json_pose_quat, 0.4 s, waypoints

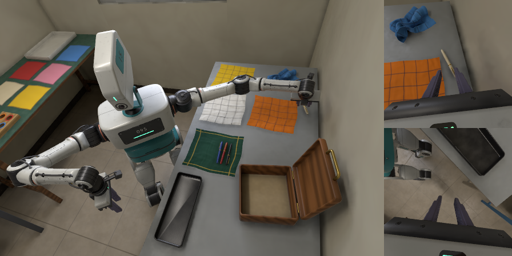R 394 -199 148, 0 0 -100, 100 -6 0, 40. L 221 863 70, -29 39 -87, 66 75 12, 41. Base. Camera 880 101 1052, -62 11 -77, 35 93 -15
{"right": {"position": [0.394, -0.199, 0.148], "rotation": [0.000, -0.727, -0.686, -0.001], "gripper": 0.040}, "left": {"position": [0.221, 0.863, 0.070], "rotation": [0.210, -0.328, -0.910, -0.140], "gripper": 0.041}, "base": [0.000, 0.000, 0.000]}

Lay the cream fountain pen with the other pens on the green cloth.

{"right": {"position": [0.394, -0.200, 0.148]}, "left": {"position": [0.212, 0.880, 0.046], "rotation": [0.211, -0.329, -0.910, -0.141], "gripper": 0.038}}
